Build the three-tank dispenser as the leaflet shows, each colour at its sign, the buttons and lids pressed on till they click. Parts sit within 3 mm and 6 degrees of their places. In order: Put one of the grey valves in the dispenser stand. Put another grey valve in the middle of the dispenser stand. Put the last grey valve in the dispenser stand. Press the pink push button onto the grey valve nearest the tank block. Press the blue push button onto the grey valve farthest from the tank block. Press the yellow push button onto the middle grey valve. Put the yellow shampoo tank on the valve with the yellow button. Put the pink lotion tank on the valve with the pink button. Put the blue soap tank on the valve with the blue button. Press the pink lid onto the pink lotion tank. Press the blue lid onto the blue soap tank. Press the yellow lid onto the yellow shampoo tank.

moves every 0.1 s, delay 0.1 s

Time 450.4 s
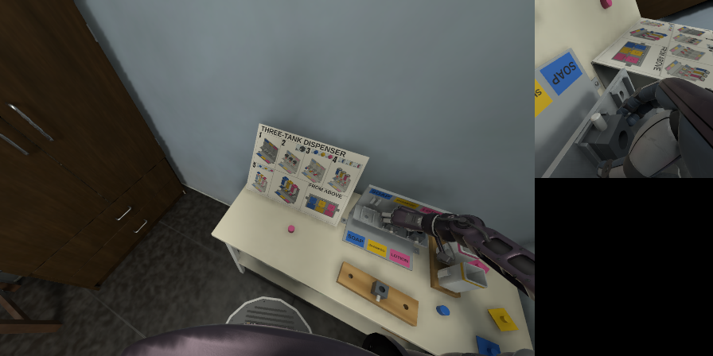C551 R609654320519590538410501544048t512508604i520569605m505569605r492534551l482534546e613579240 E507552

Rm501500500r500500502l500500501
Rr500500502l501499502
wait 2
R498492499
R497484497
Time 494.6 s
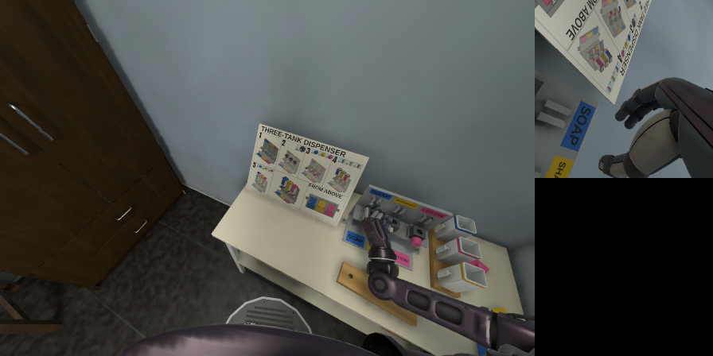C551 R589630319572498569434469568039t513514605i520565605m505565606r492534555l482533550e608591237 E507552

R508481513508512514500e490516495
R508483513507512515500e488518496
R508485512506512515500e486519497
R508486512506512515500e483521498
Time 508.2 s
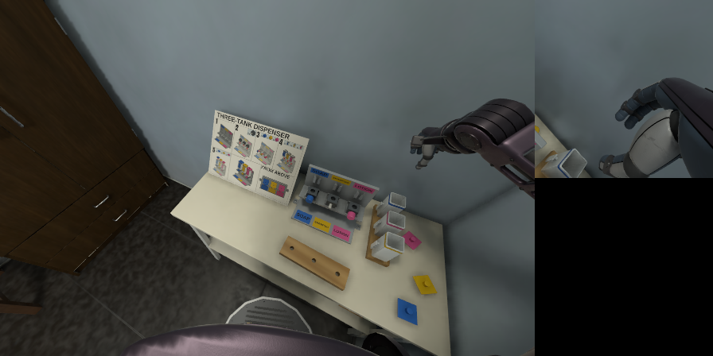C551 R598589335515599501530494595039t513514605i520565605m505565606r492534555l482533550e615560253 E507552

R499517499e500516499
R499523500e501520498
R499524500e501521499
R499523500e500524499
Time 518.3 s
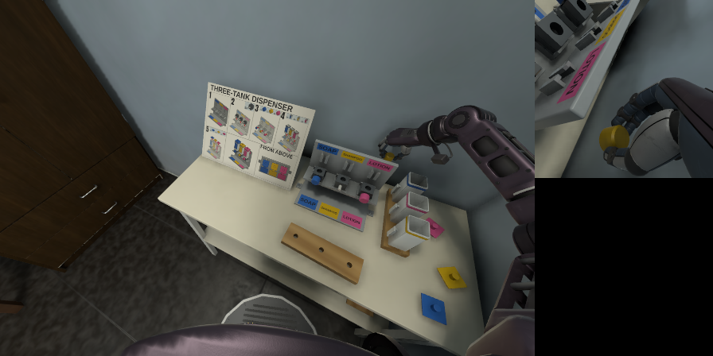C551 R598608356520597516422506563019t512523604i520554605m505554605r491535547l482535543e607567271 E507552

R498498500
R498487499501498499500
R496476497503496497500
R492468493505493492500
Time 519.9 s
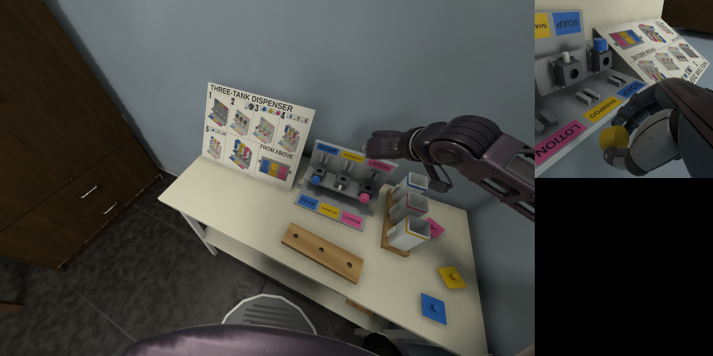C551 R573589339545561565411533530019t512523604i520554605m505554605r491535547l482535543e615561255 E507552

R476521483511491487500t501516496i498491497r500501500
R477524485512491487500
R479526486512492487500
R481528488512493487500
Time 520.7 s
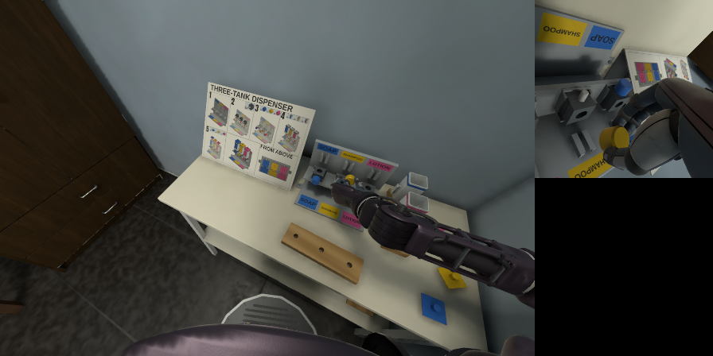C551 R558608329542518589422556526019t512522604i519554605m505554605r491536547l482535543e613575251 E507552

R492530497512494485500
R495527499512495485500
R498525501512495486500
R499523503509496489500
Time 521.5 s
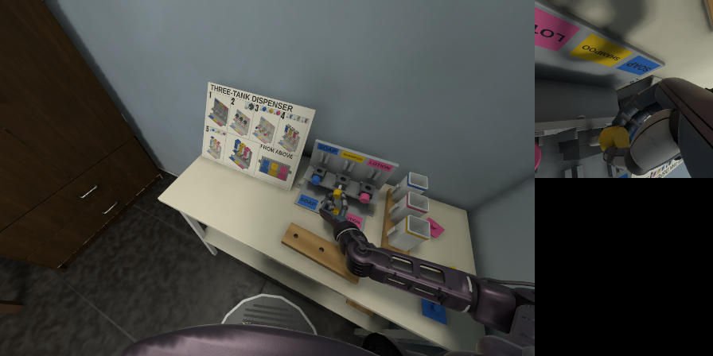C551 R556626330532484593437570534019t512522604i519554605m505554605r491536547l482535543e606590249 E507552

hold
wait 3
R500499501
hold
hold
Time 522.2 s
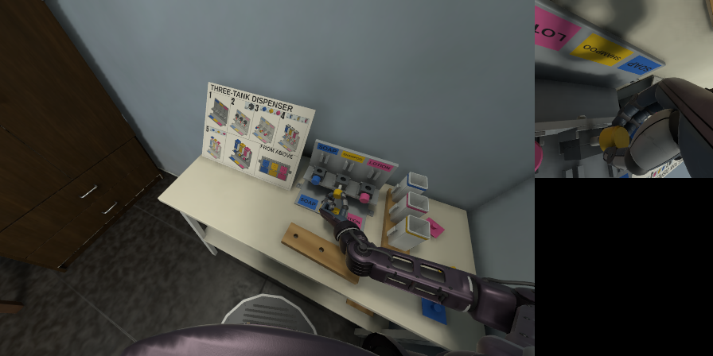C551 R556626330532484593437570534019t512522604i519554605m505554605r491536547l482535543e607590249 E507552

hold
R500501502501501499500
R501501504502502498500
R501501505
R501501504
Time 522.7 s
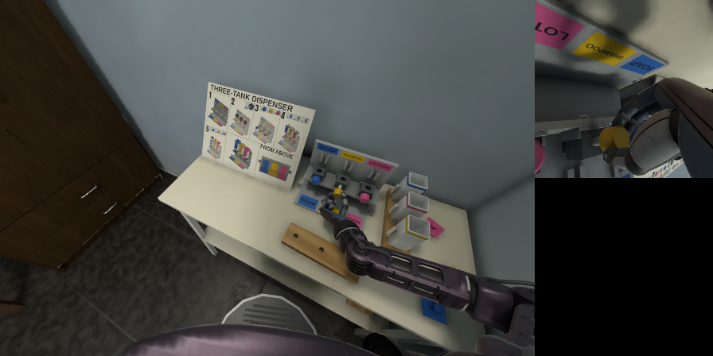C551 R557627331533483593438570535019t512522604i519554605m505554605r491536547l482535543e606591250 E507552

R501500504
R501500504
R501499505
R502500506
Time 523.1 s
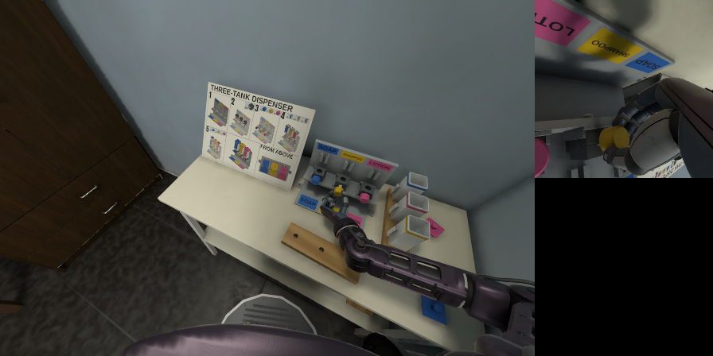C551 R557627333534482592439571536019t512522604i519554605m505554605r491536547l482535543e606591250 E507552

R502500506
R501500504
R500499502
hold
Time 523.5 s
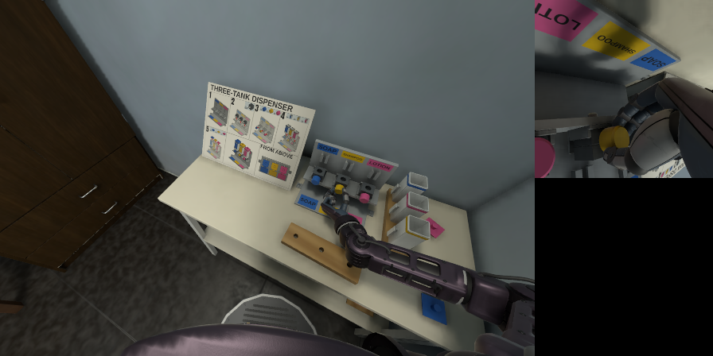C551 R558627335534482592439570536019t512522604i519554605m505554605r491536547l482535543e606591251 E507552

hold
hold
R501500502t503529488i498486494m500487494r500500501l500500501
R502500505t506542475i497478490m499479489
R502500507t507546470i497475488m499477487
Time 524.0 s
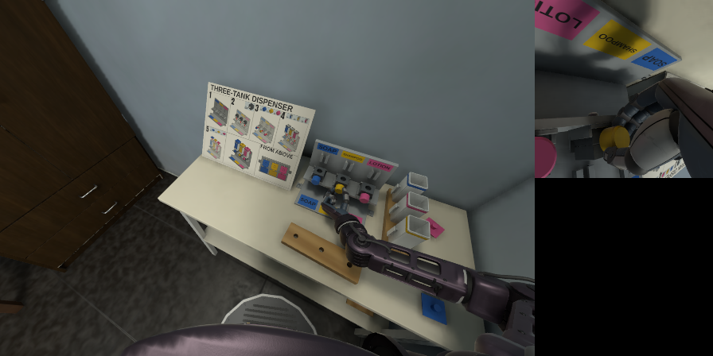C551 R559627335534482593439570536018t512523604i519553605m505554605r491536547l482535543e606591251 E507552

R503500508t508546469m498476487r500500499
R504501509l500500499
R504500510
R504500511m499475486
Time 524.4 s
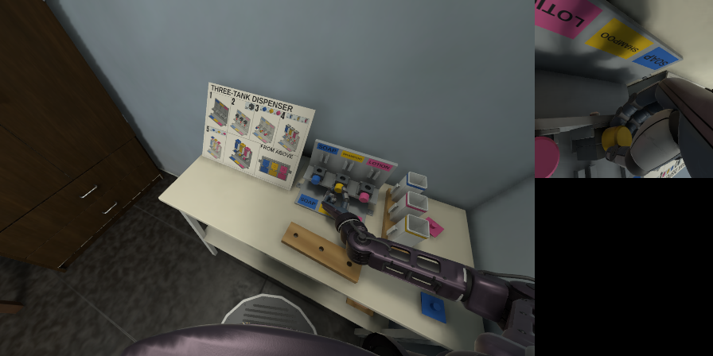C551 R559627337533482593438570535016t511524604i521551604m505554605r492536547l481535543e606591253 E507552

R505500512501501499500
hold
hold
hold
R503498508t508542476i497482493m500479489
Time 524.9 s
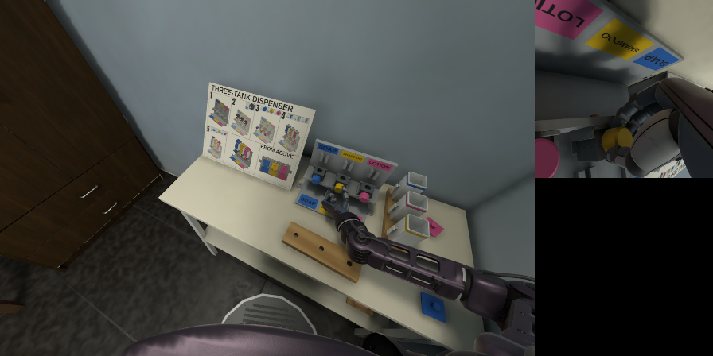C551 R560627338533482593438570535016t510523604i520550603m504553605r492536547l481535543e606591253 E507552

R501498505t507536483i497486495m500483492r500501499
R501499503t505528489i496490497m500486494l500501500
R500500500t504521493i494497499m501489496
R498499499t505518495i497497499m501490496
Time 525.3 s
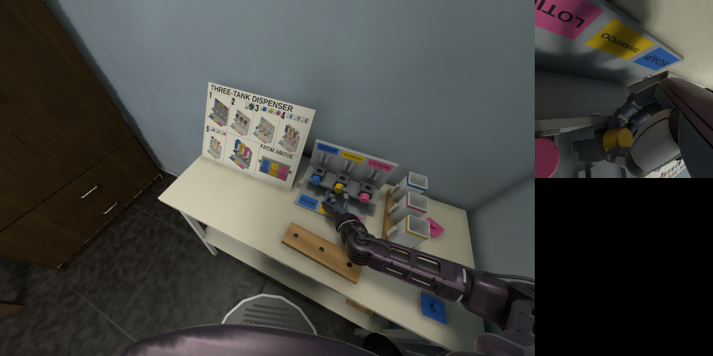C551 R559627336534482592439570536016t510523604i521550604m504554605r492537546l481535542e606591252 E507552

R497499498t504516496m501491497l501500500
R497499498t502514497i498495499m501492497
R498500498t501513497i498496499m501493497r500500501
Rt500512497
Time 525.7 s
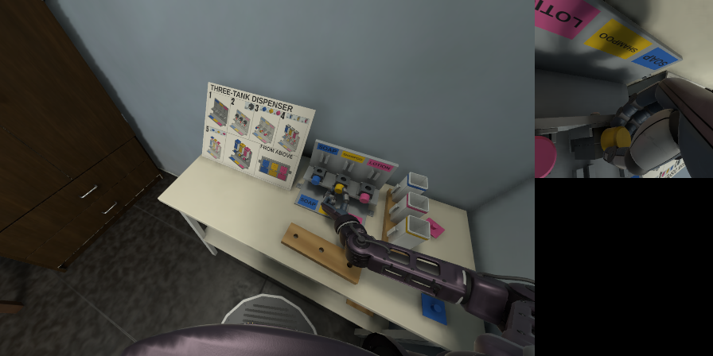C551 R559627335534482592439570536018t512522605i520552605m505554606r492537546l482536542e605591251 E507552

Rt500511497
Rm500493497
Rt500510498
Rm500494498
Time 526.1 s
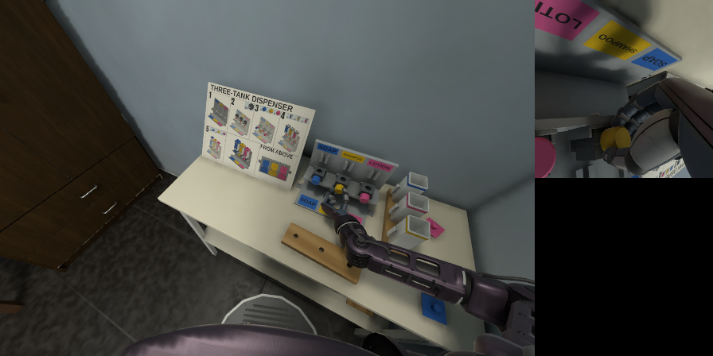C551 R559627335534482592439570536019t512522605i520553605m505554605r492537547l482536542e605591251 E507552

R498500499
Rt499510497i499496499
hold
hold
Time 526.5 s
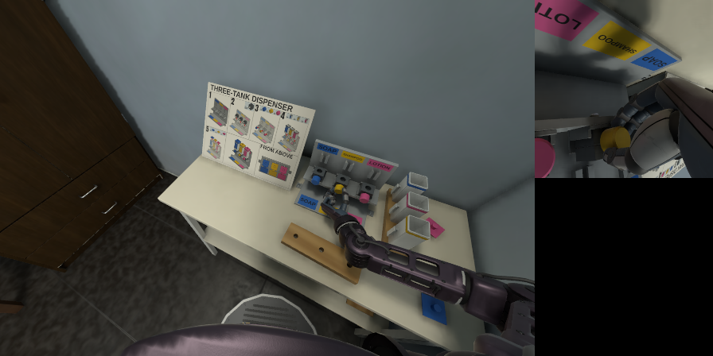C551 R558627335534481592439570537019t512522605i520553605m505554606r492537547l482536542e605591251 E507552

hold
Rt499508498m500494498
Rt500504499i500498499m500497499
Rt500499500i500501500m500501500
R498500497t500497500i500503500m500503500
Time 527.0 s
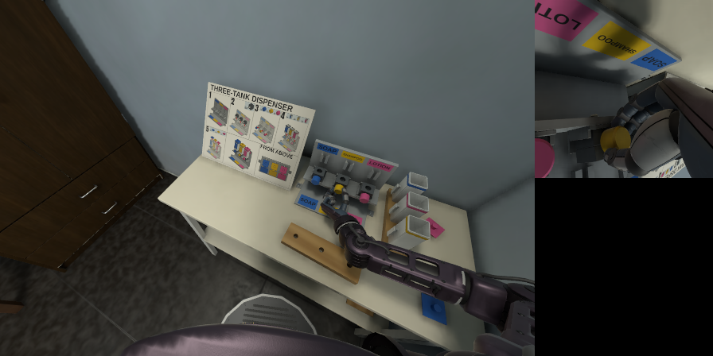C551 R558627335534482592439570536019t511522604i520553605m505554606r492537547l482536542e605591251 E507552

R497500494t500496500i500505500m500505500
R496500492t500491500i500511500m500511499r500500501l500499501
R493499488t501494500i500509500m500508500r500498505l500498504
R491499485r500499503l500499503
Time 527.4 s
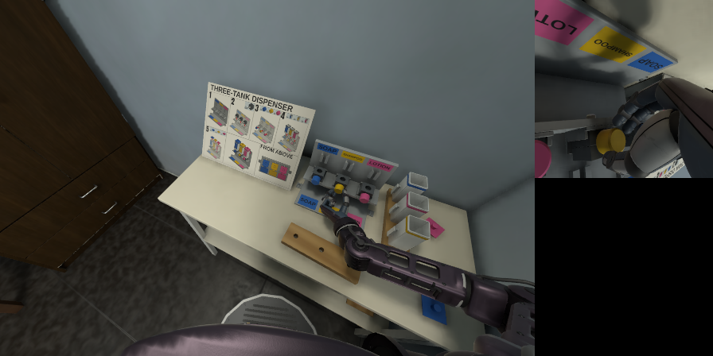C551 R558627333534482592439570536029t511517604i520559605m505560606r492537547l482535543e605592250 E507552

R494500489t501500500m500501500r500498505l501499505
Rr500500503l500500503
hold
Rr500500502l500500501
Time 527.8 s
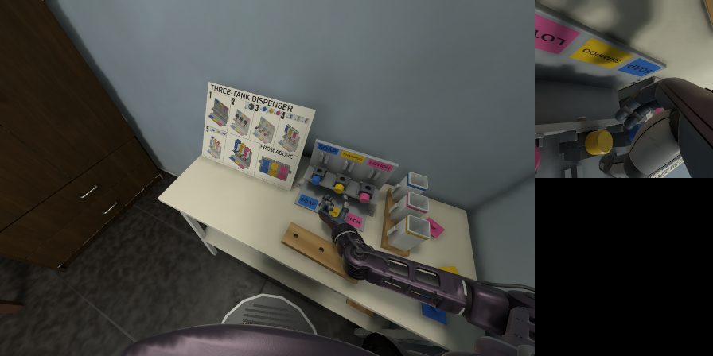C551 R556627329534482592439570536038t512514604i520565605m505565605r492535552l482534548e605592249 E507552

R499499500l500500501
hold
R499497500497500502500t500488500i500512500m500512500r500499501
R499494500492501506500
R498489499488502510500t500489500l501499501e508483506
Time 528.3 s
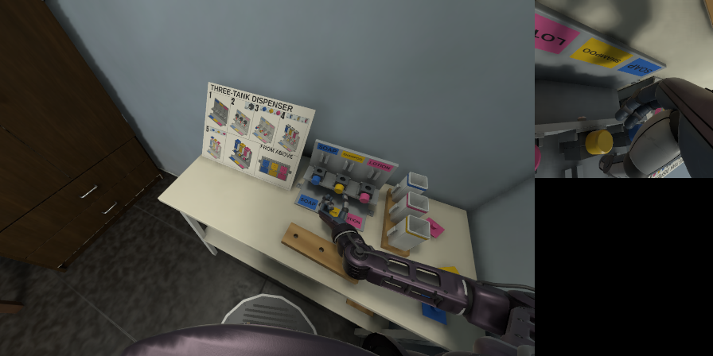C551 R555627329534483593438570535042t512512605i520567605m505567606r492534555l482534549e606592249 E507552

R498486498486502512500
R498483498485502512500
R499481498484502512500
R499479498484502512500
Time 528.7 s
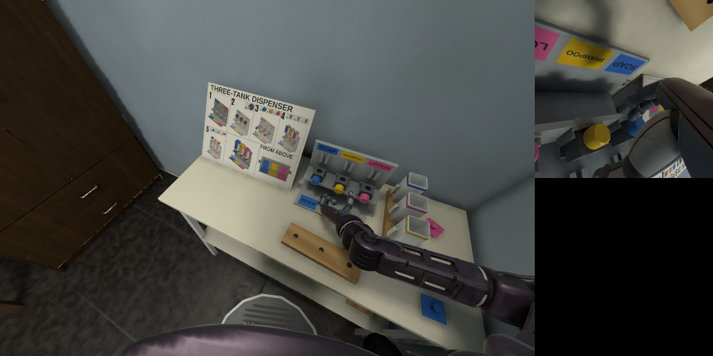C551 R555623328538506592429566525062t512502605i520577605m505577605r492534555l482533550e609585251 E507552

R499479498484503512500
R500479499484504511500
R501480499484504511500
R503481499484505511500
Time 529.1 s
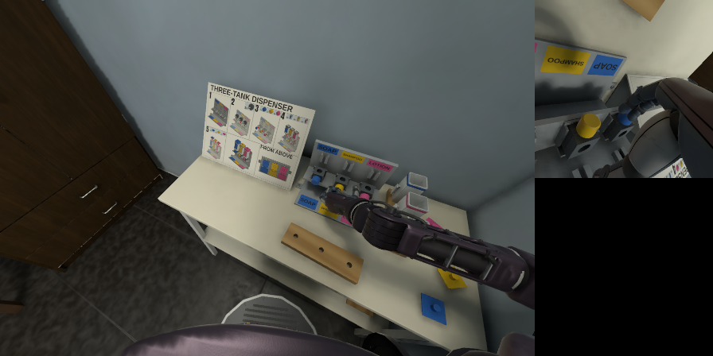C551 R555614327538536585418556513063t512501605i520577605m505577605r492534555l482533550e612573254 E507552

R506483500484507510500
R511487502485509510500
R515492504486510509500
R523496506487513508500
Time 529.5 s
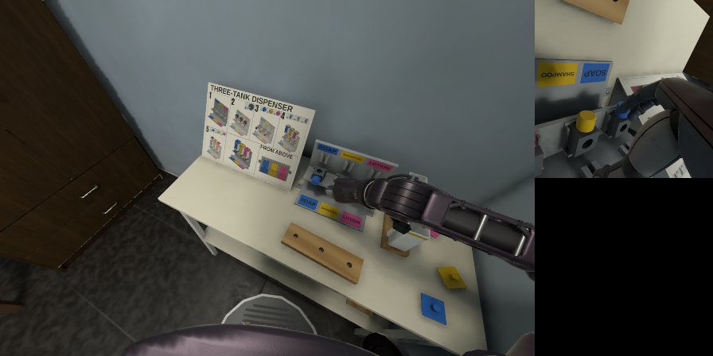C551 R558609327539556573412547510063t512501605i520577605m505577605r492534555l482533550e614568255 E507552

R531498508489515507500
R540496509492513505500
R545490509496507503500
R542485507499503501500
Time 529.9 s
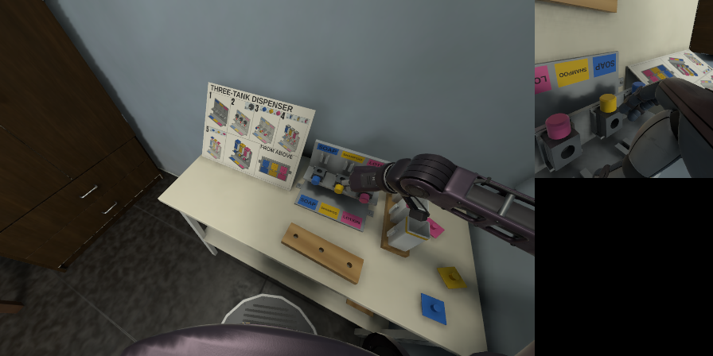C551 R571608329544570556411540520063t512501605i520577605m505577605r492534555l482533550e615564253 E507552

R532483504
R519486502
hold
hold
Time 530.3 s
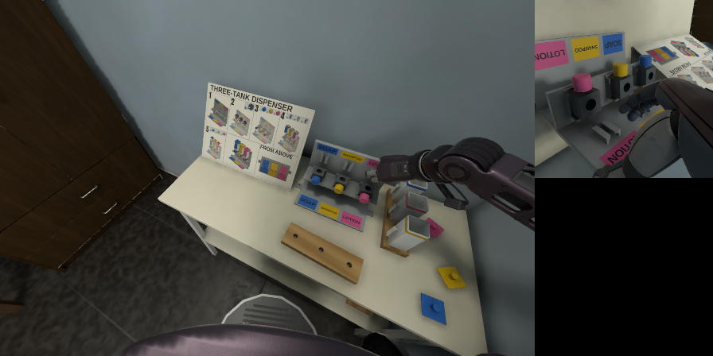C551 R585602331545571554411539522063t512501605i520577605m505577605r492534555l482533550e617560247 E507552

R499500500
hold
R499497500
R499491500e500490500
R499482500e500480500
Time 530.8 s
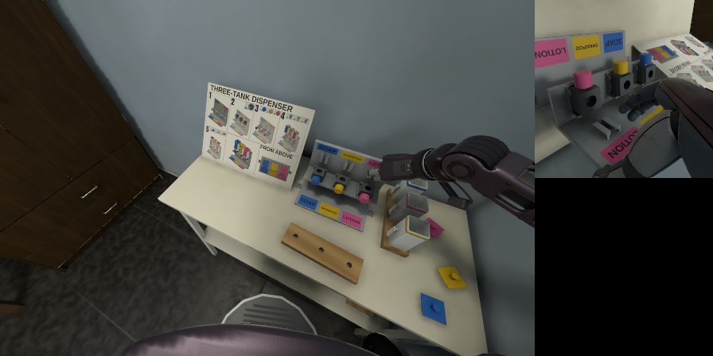C551 R586601332545571554411539522063t512501605i520577605m505577605r492534555l482533550e617559247 E507552

R499475499e500474499
R498474499e500475499
R498475500e500475500
R499481500e500478500
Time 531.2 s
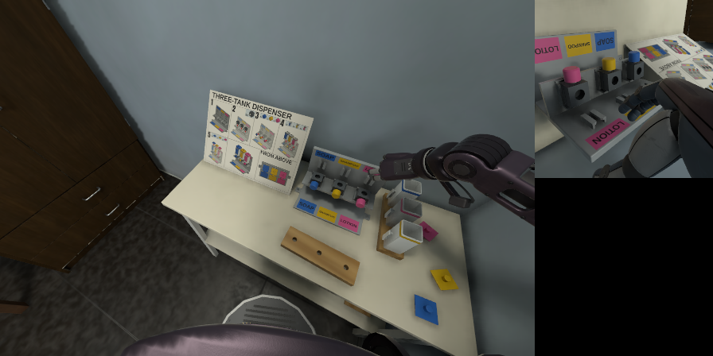C551 R586601332545571554411539522063t512501605i520577605m505577605r492534555l482533550e617559247 E507552

R499489500e500485500
Re500496499
hold
hold
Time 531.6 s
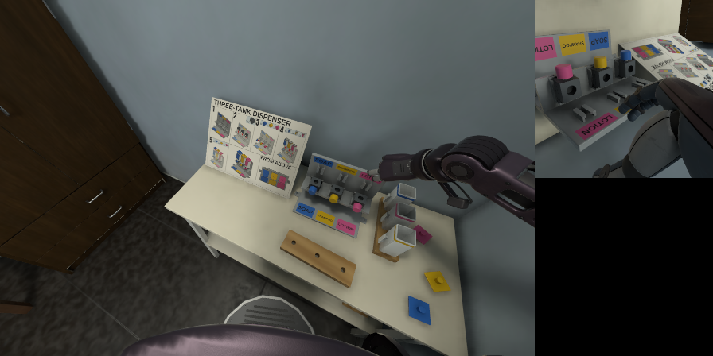C551 R586602332545571554411539522063t512501605i520577605m505577605r492534555l482533550e617559247 E507552

hold
R500497499496502504500
R501496499491504508500
R503498497488505511500
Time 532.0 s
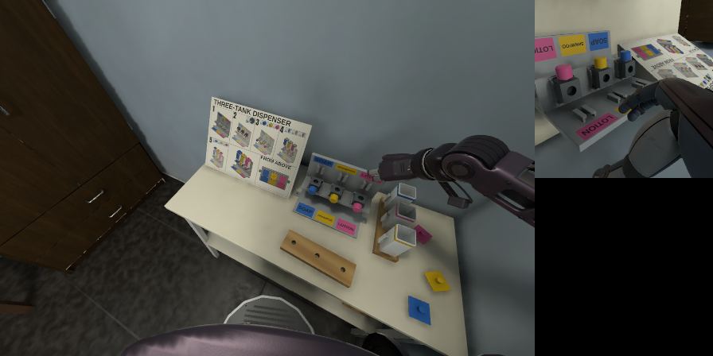C551 R586601331544573552410538522063t512501605i520577605m505577605r492534555l482533550e617559247 E507552

R504502495487505512500
R506506492487506512500
R508508490487506512500
R509511487487506512500
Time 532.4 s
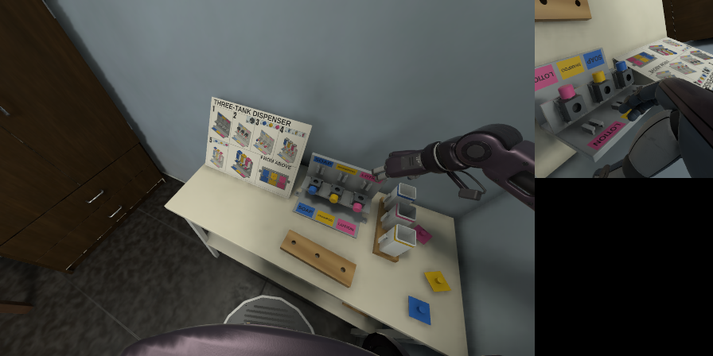C551 R587603329534587535407527523063t512501605i520577605m505577605r492534555l482533550e617559249 E507552

R510514485487506512500
R511516483487506511500
R513517481486506511500
R513518480486506511500
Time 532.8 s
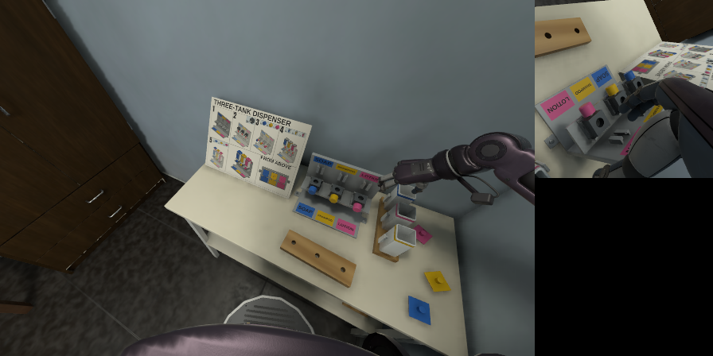C551 R591609323520597516405515528063t512501605i520577605m505577605r492534555l482533550e617560247 E507552

R513518479486507511500
R512518479486507510500
R513517479486507510500
R512516480486507510500
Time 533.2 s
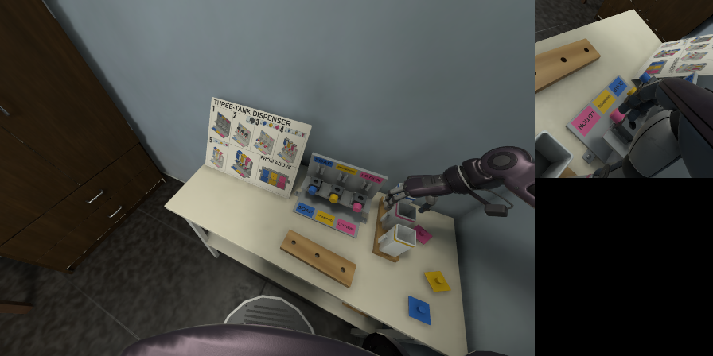C551 R597616313505600495406506534063t512501605i520577605m505577605r492534555l482533550e617561245 E507552

R511516481487507509500
R509516483491505506500
R507515485495503503500
R503509490
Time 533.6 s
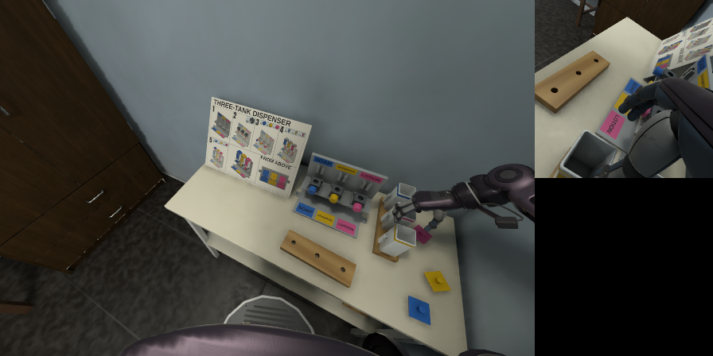C551 R601623305491597478409501542063t512501605i520577605m505577605r492534555l482533550e617564245 E507552

hold
R499500499500500500500
hold
hold
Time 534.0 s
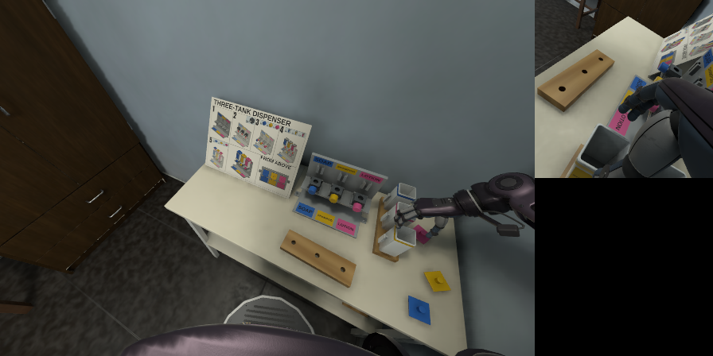C551 R602625303489597476410501543063t512501605i520577605m505577605r492534555l482533550e617564244 E507552

R499507501
R498516501
R498520501
R499518500
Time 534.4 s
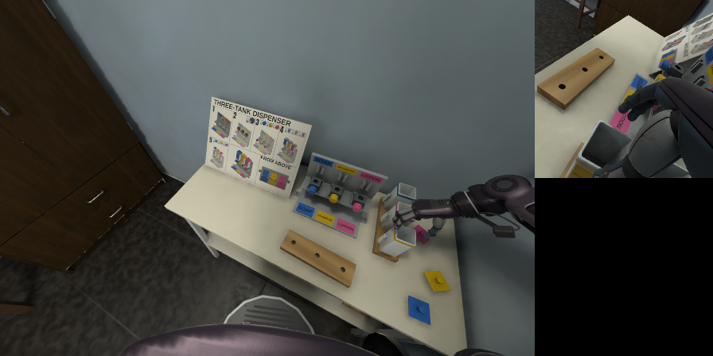C551 R602629303489597476410501543063t512501605i520577605m505577605r492534555l482533550e616565245 E507552

R499515500
R499512499
R499509499
R499505500
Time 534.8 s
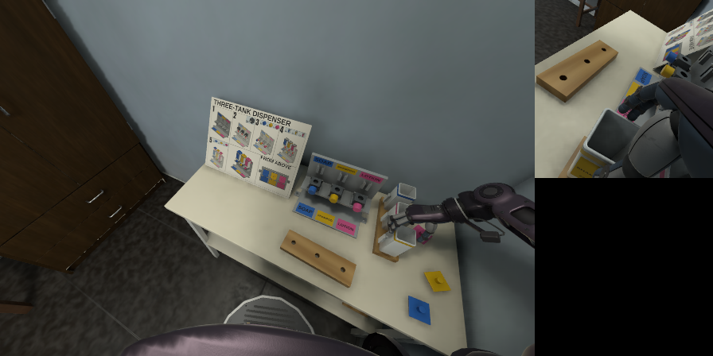C551 R602635303489597476410501543063t512501605i520577605m505577605r492534555l482533550e616568246 E507552

hold
R499500500
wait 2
Rt500505500i500495500m500495500
hold
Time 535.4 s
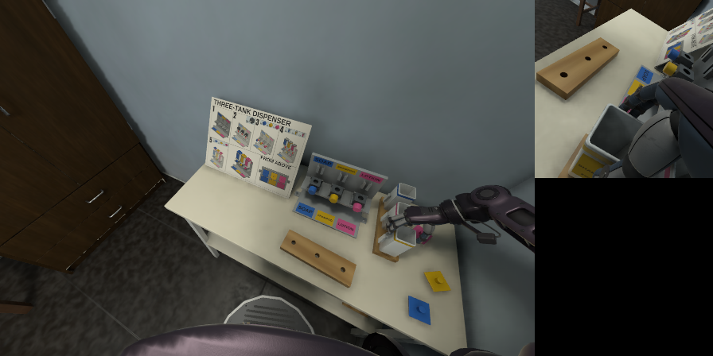C551 R602637303489597476410501543063t512501605i520577605m505577605r492534555l482533550e615569247 E507552

Ri500495500m500495500
Rt500504500i500495500m500495500
Rt500504500i500495500m500495500
Rt500504500i500495500m500495500
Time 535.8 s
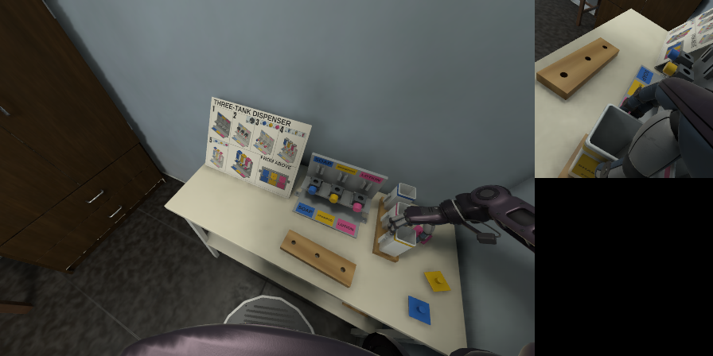C551 R602637303489597476410501543051t513507605i520570605m505570605r492534555l482533550e615569247 E507552

Rt500501500i500499500m500499500
Rt501509500i499496500m500496499r500500499l500500499
Rt501519498i499492499m500493498r500500498l500500498
Rt501525496i499489498m500490497
R499498500i499489499m500490498r500500497l501500498
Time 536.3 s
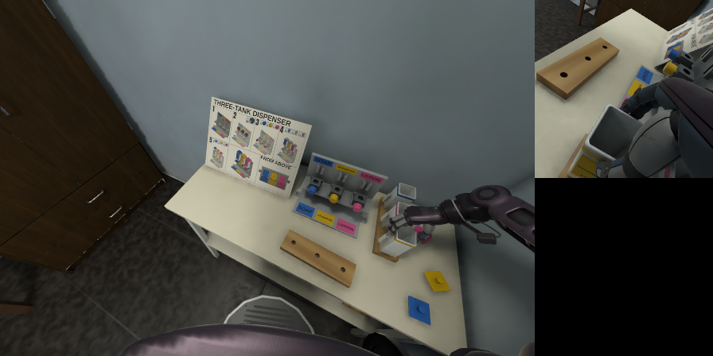C551 R602637303489597476410501543048t513508605i520569605m505569605r492534554l482533549e615569247 E507552

R499496500t501524496i499487499m500488498l501500498
R499493500r500500498
R499489499t502523496i499487498m500487497r500500498l500500498
R499485499r500500498l500500498
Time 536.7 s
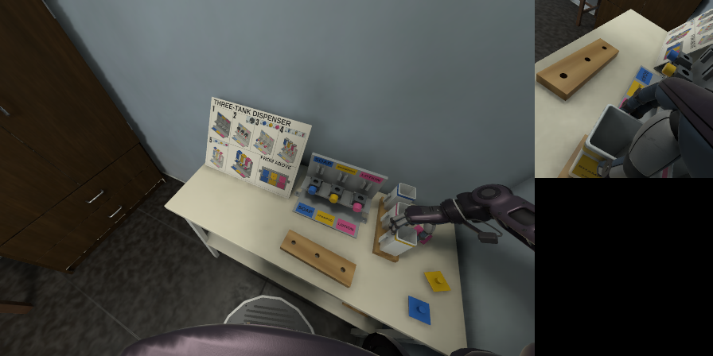C551 R602636303489597477410501543046t512509605i520568606m505568605r492534552l483533547e615569246 E507552

R499483500
R498486500m499488497r500500498l500501498
hold
hold
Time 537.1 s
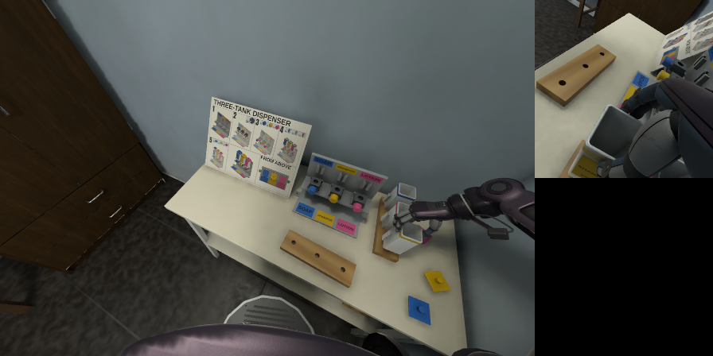C551 R602630303489597477410501543046t512509605i520568605m506568605r492533550l482533545e616566245 E507552

R499499500r499501499l500501499
hold
hold
R497495502497505501500
R495490504494510501500r500501499e501494502
